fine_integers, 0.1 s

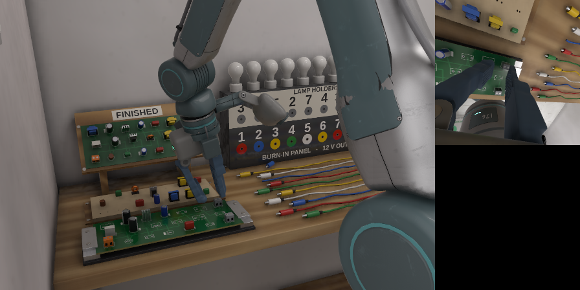R 485 -105 56, 2 -25 -97, -33 -92 23, 27. Base. Camera -98 347 398, 75 -58 -32, -62 -78 -3
48518,-10516,5620,28567,-4832,889,2681,0,0,0

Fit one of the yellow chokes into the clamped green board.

54500,-11405,5618,28133,-4553,1412,2740,-20,-2,0
